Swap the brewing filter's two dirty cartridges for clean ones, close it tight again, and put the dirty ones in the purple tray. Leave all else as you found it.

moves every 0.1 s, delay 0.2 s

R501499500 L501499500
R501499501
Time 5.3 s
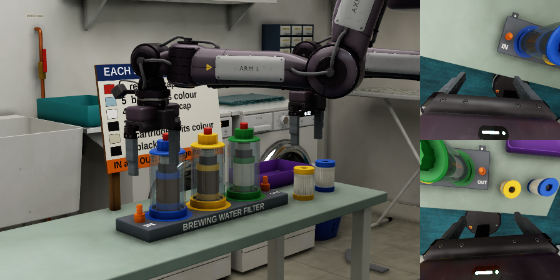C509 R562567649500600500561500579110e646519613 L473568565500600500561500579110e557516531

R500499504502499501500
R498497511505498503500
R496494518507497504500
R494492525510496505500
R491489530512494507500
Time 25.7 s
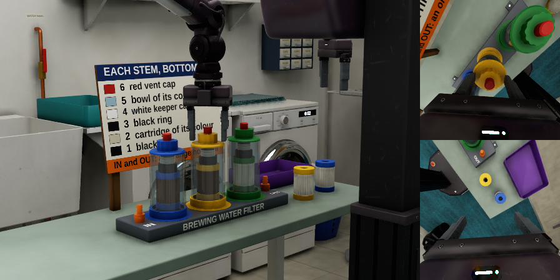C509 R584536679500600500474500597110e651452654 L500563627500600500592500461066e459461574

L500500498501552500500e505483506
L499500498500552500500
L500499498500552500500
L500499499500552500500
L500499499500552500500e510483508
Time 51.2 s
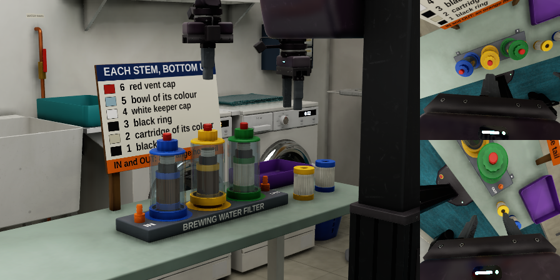C509 R553546652500600500474500596058e621461672 L500526626500600500595500532000e459434569

L500500499500500500540
L501500499500500500540
L501499498500500500540
L500499498501500500540
L499499498501500500527
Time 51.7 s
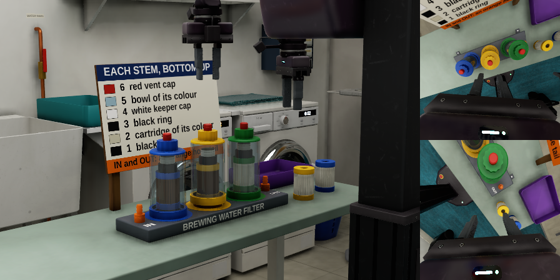C509 R553546652500600500473500596058e621461672 L500526626500600500595500532044e459434569

hold
L500501498500501500500
L500506499500508500500
L501513499500516500500
L501522499500519500500
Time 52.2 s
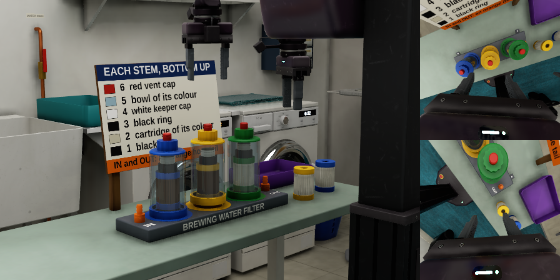C509 R553546652500600500473500596058e621461672 L500527626500600500596500527071e459434569

L500530499500519500500
L499536499500519500500e504513510
L499540499500519500500
L500539499501519500500
L500536499501519500500
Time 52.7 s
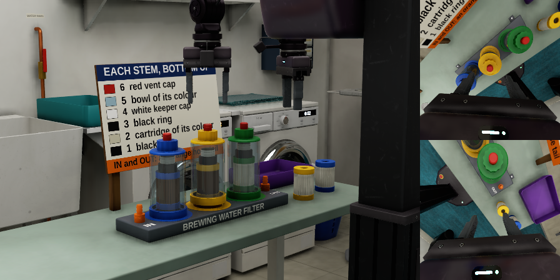C509 R553546652500600500474500596058e621461672 L500545627500600500600500491071e461441574

L500528499500519500500
L500521498500519500500
L500514498501519500500e507502507
L500509498501518500500
L500504498500511500500
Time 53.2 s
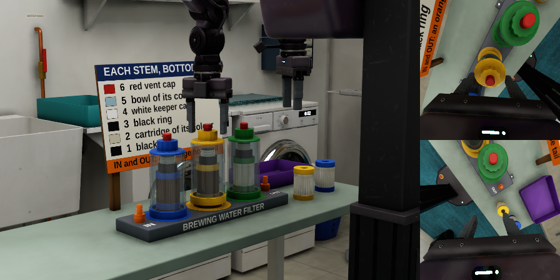C509 R553546652500600500473500596058e621461672 L500560627500600500589500455071e463447578

L500501499500503500500
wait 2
L500499498500500500460
L500499498500500500460
L500499498500500500460
hold
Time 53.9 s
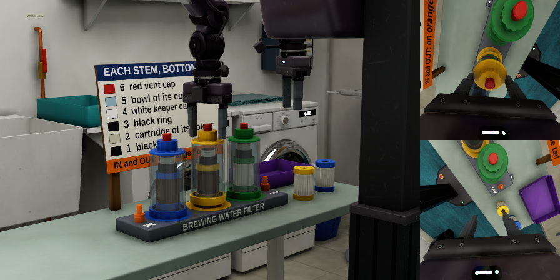C509 R553546652500600500473500596058e621461672 L500561627500600500585500447071e464447579

L500499499501500500460
L500499498501500500490
L500499498500498500490
L500499499500489500490
L500498499501480500500
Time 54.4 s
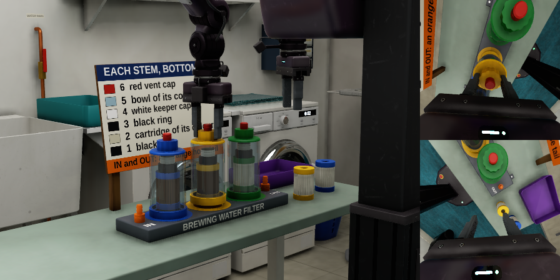C509 R553546652500600500473500596058e621461672 L500561627500600500585500448047e464447579

L500498498500474500500
L500498498500472500500
L500497498500472500500e497506498
L500497498500472500500
L500497499500470500500
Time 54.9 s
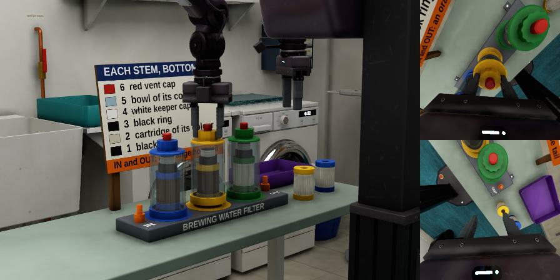C509 R553546652500600500474500596058e621461672 L500561627500600500599500484047e462450577

L500497499500471500500
L500496499500471500500
L500496499500474500500e497504498
L500497499501484500490
L499497499501492500490
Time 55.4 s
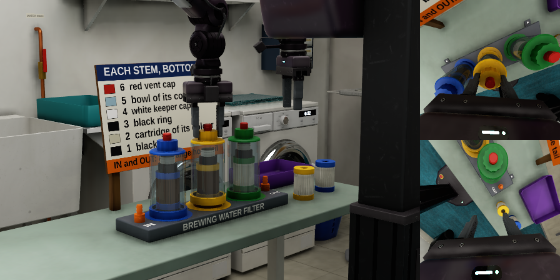C509 R553546652500600500474500596058e621461672 L500560627500600500595500531047e460455576

L500497499500496500490
L500499499
hold
hold
hold
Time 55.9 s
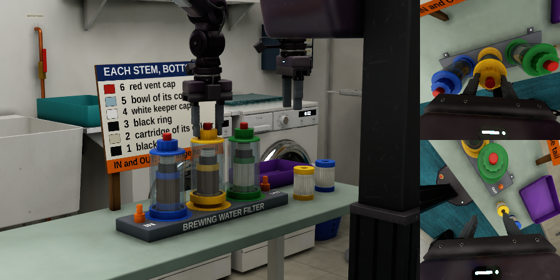C509 R553546652500600500473500596058e621461672 L500560627500600500592500538046e460455575

hold
L500490498500502500500
L500478498500503500500
L500466498500505500500
L500456498500507500500e498472493
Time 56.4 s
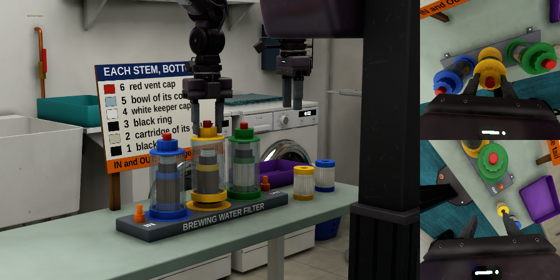C509 R553546652500600500473500596058e621461672 L500556627500600500593500536046e459452575

L501449498500507500500e499469492
R499499498 L501447498500507500500e500470491
R492500495e487497504 L500448496500507500500e503466490
R482502490e474494507 L499452491500507500500e504462486
R470503485e458489509 L497463477500507500500e496472478
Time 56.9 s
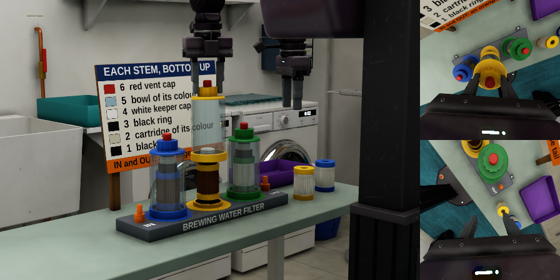C509 R552547651500600500473500596058e619460673 L500529626500600500597500523046e459435569

R462505480e445483508 L495477463500507500500e491477470
R456505477e438482503 L493490452500507500500e489480464
R453505477e438490498 L493499447500507500500e485491462
R453506477e442500493 L495507445500507500500e483502463
R454507476 L495511447500506500500e484506463
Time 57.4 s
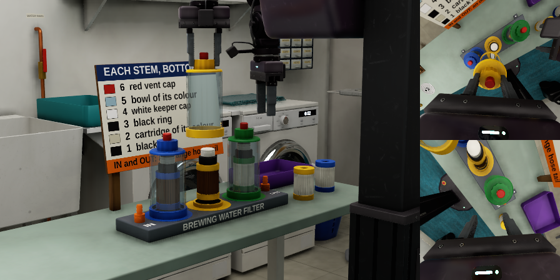C509 R531550641501600500473500596058e589453676 L497518606500600501600500510046e454423551

R454508477 L493513449499506500500e485508462
R456510479 L490514452499507500500
R469512484 L489511465499505500500
R481513489 L488508478500503500500
R488512494 L489507484500503500500
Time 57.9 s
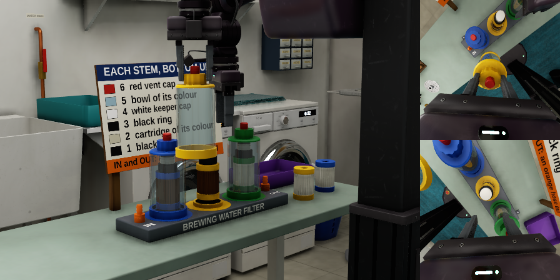C509 R507555630501600500473501596058e563458668 L492525581500600501600500498046e446428530

R490512495 L491506486500503500500e491526476
R489514495 L487507485500504500500e490542472
R492521495 L472513481499505501500e495532462
R496526497 L460519478500506501500e505518456
R499521498 L459524480500506500500e507517458
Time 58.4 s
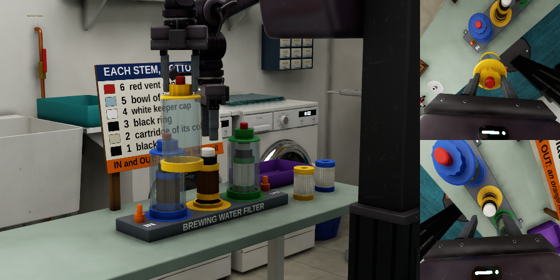C509 R500564627501600500473501596058e556463663 L482531571500600500600500490046e442442513

R501513500e500512498 L463529482500507500500
R502506501 L468536484500507501500
L473541487500507501500
L481545491500507500500e500518496
Re499501499 L488546494500507500500e498521503
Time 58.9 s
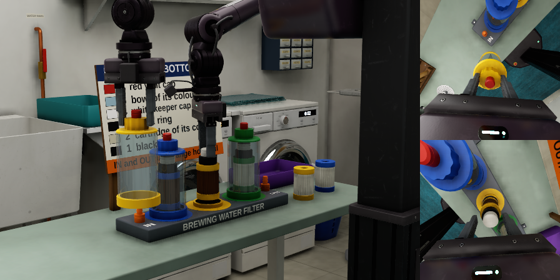C509 R499571627500600500474500596058e555468662 L462549562501600500598500478046e446452495

L495540497500507501500e496518507
L500531500500507501500
L501519501
R502499500 L502511501501502500500
hold
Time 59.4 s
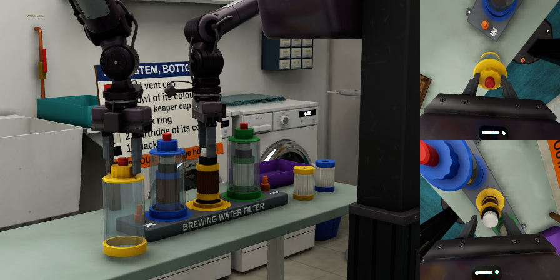C509 R499571627500600500473500596058e555469662 L458570560500600500594500467046e445460499

hold
L502503501
hold
hold
hold
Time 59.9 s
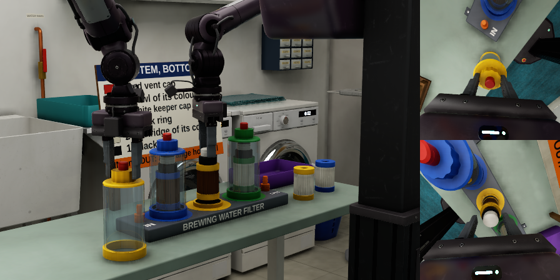C509 R500571626500600500473500596058e555469662 L458570560500600500594500466046e445460498

R502500501
R502500502
hold
hold
hold
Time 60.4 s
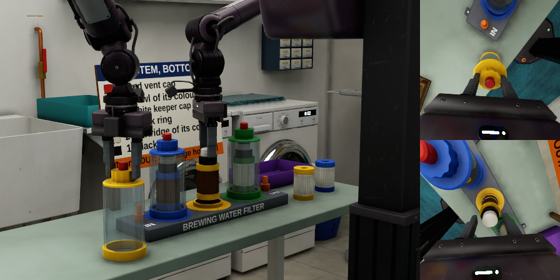C509 R500571627500600500473500596058e555469662 L458570560500600500594500466046e445460498

L501499500500500500500
hold
hold
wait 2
R502499500
hold
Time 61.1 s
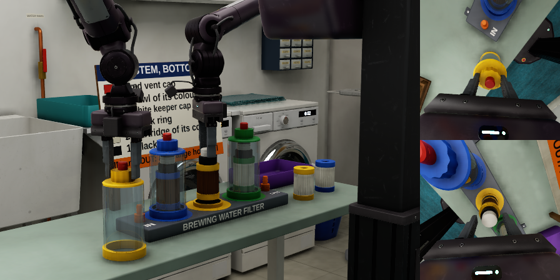C509 R500571627500600500474500596058e556469662 L458570560500600500594500466046e445460498

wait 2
R502500500500500500460 L501499500500500500516
R502500500500500500460
R501499500500500500460
R501499499
R501499499500500500460
R502500500500500500463
hold
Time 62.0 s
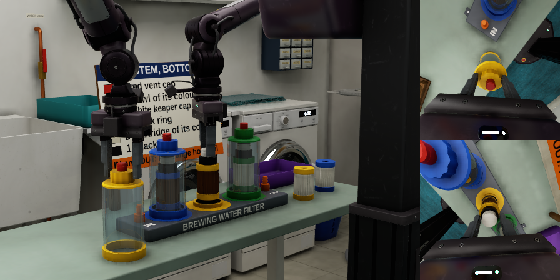C509 R500571627501600500473501596033e555469662 L458570560500600500594500466062e445460498

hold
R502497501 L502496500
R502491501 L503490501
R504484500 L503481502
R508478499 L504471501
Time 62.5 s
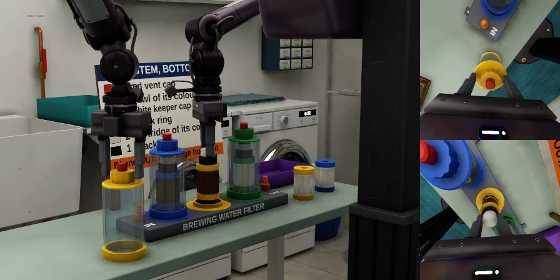C509 R500571627501600499474501596032e556468662 L458569560500600500594500466062e445460498

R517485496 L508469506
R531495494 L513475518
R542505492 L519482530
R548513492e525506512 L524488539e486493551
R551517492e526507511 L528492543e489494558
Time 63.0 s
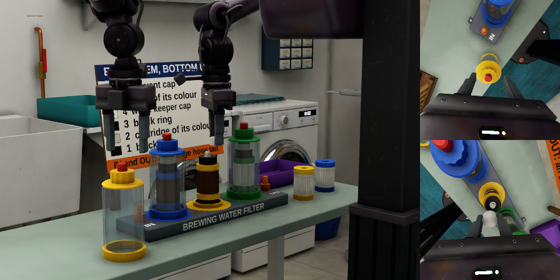C509 R510565625500600500473500596033e564466668 L462555565500600500594500466062e443457503

R552517493e528509510 L528494543e493497559
R552518495e531510509 L529495542e499499557
R551520498e535508509 L529494542e505499555
R548521505 L528494543e508501554
R541522516 L528495543e511499551
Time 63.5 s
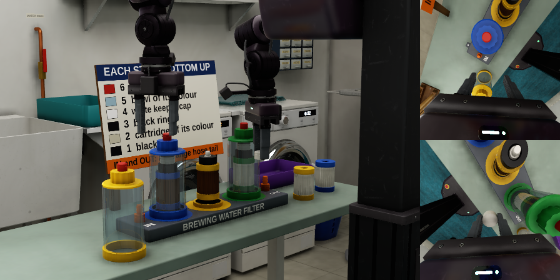C509 R537574622501600500474500596032e581471673 L476552589500600500594500466062e441455535

R533525526e547504504 L528497543e518491551
R527528533e549510499 L528499543e521491550
R524533533e543515495 L527506541e523502545
R519538529e527515494 L525515538e524512540
R514539520e509514495 L520526531e523519534
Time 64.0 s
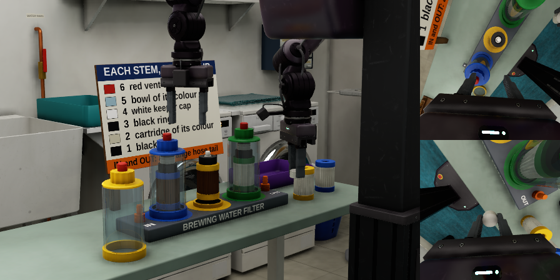C509 R557589635501600499474501596032e605476673 L491550614500600500594500466062e451453563

R506534509e496514496 L513537520
R501526502e491513497 L506541510e513529513
R500517498 L502536503
R500509498 L500527499
R500503498 L500518498
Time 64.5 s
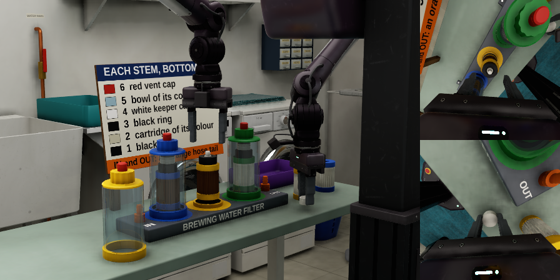C509 R562608643501600500474501596032e605483671 L500568627500600499594500466062e460466575

L501510498
L500504499
hold
R500500499
hold
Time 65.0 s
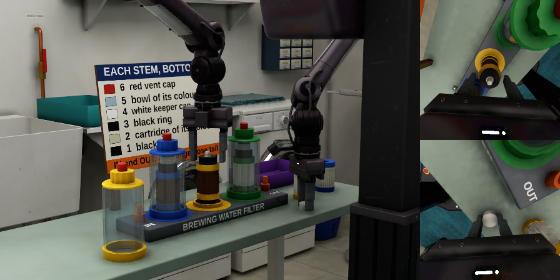C509 R562609642500600500474500596032e605484671 L500576627500600500594500466062e461469575

R500500499500500500540 L500499498500500500460
R500500499500500500540 L500499498500500500460
R500500499500500500540 L500499499500500500460
R500500499500500500540
R500500499500500500531 L500499499500500500460
L500499498500500500490
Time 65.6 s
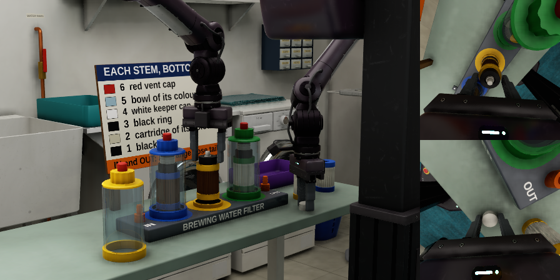C509 R562609642500600500474500596052e605484671 L500576627500600500594500466043e461469576

L500499498501500500490
L500499498501500500490
R500495498 L500496498
R500486498e510497500 L500489499
R500476499e517493500 L500478499
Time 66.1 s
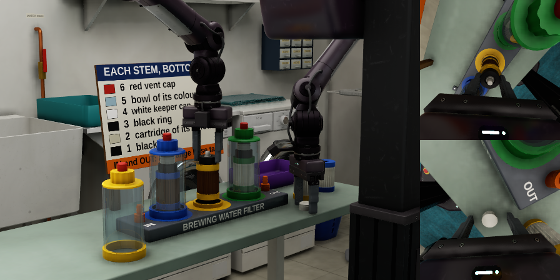C509 R562609642500600500474501596076e605484671 L500575627500600500594500466042e461469575

R501465499e516485502 L500467497
R498456498e514478505 L497461492
R496451496 L492460484
R493449495 L485465474
R491449492 L480474465
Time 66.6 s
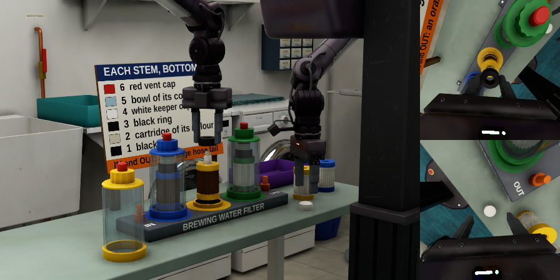C509 R561592642500600500474500596076e614475672 L499560625500600501594501466042e456459570

R486451489e499492503 L477483459e478487462
R480454486e477482508 L476490456e481490458
R475461481e459479511 L476494456e482494456
R467470478e449487507 L476496456e486496453
R460479475500500500500e440486503 L475496456e489498450
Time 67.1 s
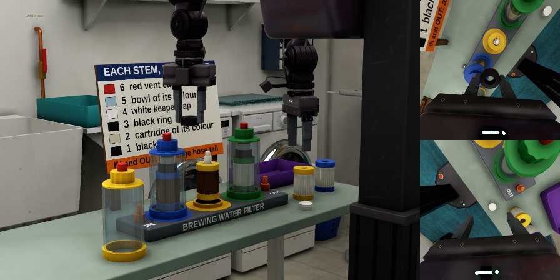C509 R554565637500600500473500596076e607466675 L487549605500600501594500466042e444453548

R456485479e437482498 L476496456e492498448
R453488485e444485493 L477496457e497498449
R451491492e449484489 L480496462
R450494498e456485487 L484497469
R450499501 L489498478499500500500
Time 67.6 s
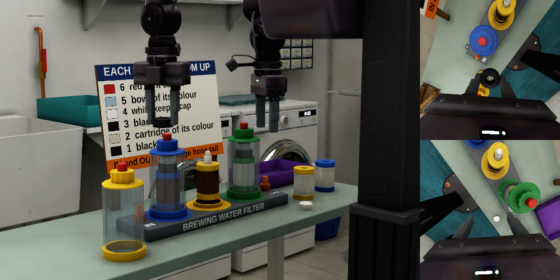C509 R530555627500600500473500596076e576457673 L474547581500600501594500466042e440452518

R453508501 L495498488
R458520501 L499499496
R468532501
R483542501
R494544500
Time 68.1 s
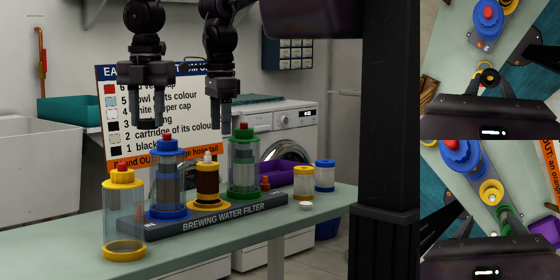C509 R503561627501600500474501596076e557462664 L469546573500600500594500466042e442452510

R500538500
R502529500
R502520500
R502511500 L501499500
R501504500
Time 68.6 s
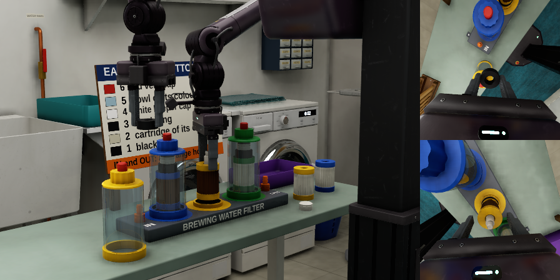C509 R500581627500600500473500596076e553473660 L469546573500600500594500466042e442452510

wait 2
R502499500
hold
L502499501
L503499501
L503499501
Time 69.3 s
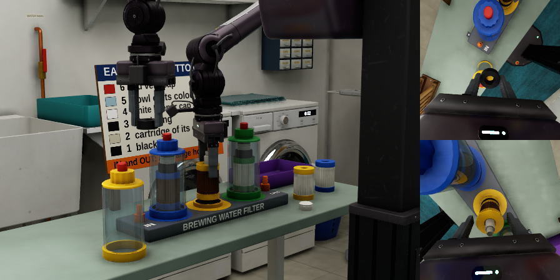C509 R500583627500600500473500596076e554474660 L469546573500600500594500466042e442452510

hold
hold
R502499500500500500460
R502499500500500500460
R501499500500500500460
R501500500500500500460
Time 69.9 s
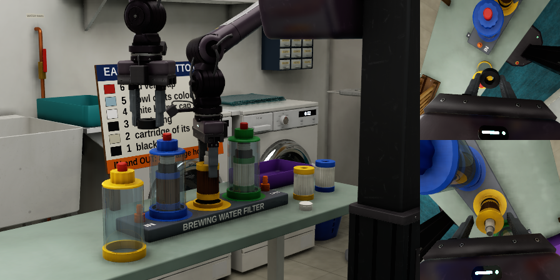C509 R500583627500600500473500596075e554474660 L469546573500600500594500466042e441452510

R501500500500500500460
R501500500500500500490
R501500500500500500490
R501495500500500500490
R501489500
R501480500
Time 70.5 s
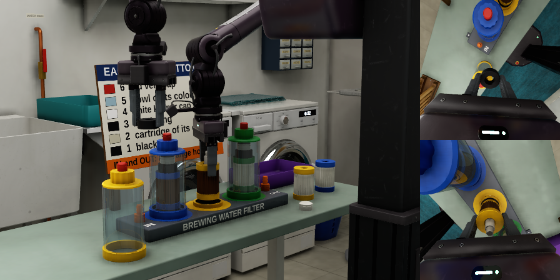C509 R500583627500600500474500596054e554474660 L469546573500600500594500466042e441452510

R501470499
R501459499
R500443500
R501437500e504469507
R501438500e503465504 Le500500503
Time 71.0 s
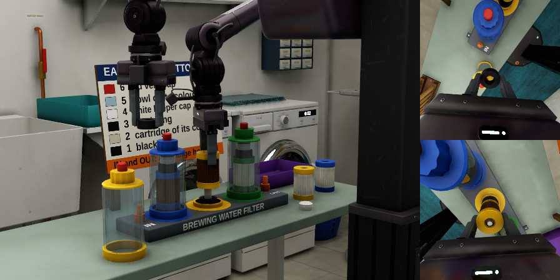C509 R500571627501600500473501596054e556466663 L469546573500600500594500466042e441452510

R503440503e504450502
R506442508e509446501
R514457519e517457502
R520468531e529467507
R524479540e534480510
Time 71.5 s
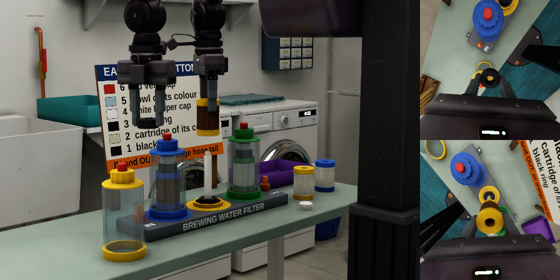C509 R501539629500600500473500596054e562442665 L470546573500600500594500466042e441452510

R528490544500500500500e536493512
R529499545e535499511
R529505545e533502509
R528508544e529506507
R527510544
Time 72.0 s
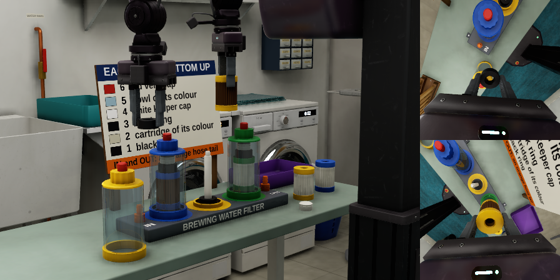C509 R515532652500600499473501596054e583436672 L470546574500600500594500466042e441452510

R527511544
R527512544
R528512544
R528512543
R527512543e511508501
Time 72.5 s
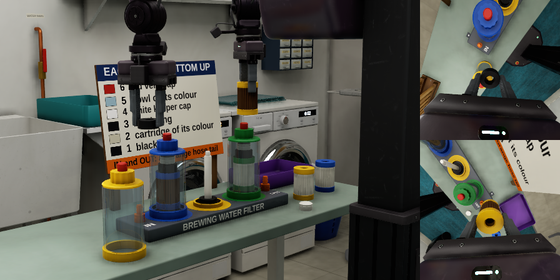C509 R529539677500600499473501596054e599441674 L470546573500600500594500466042e441452510

R526512543e508514502
R526514542e507515502
R526518541e502516502
R525521539e499519502
R524524537
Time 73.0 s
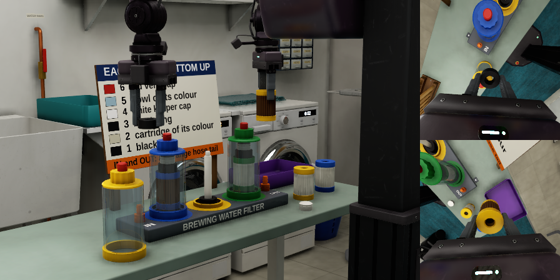C509 R544547702500600499473501596054e606448675 L470546573500600500594500466042e441452510

R521530534
R518535529
R513539521e482528502
R509539514e482530500
R506533506
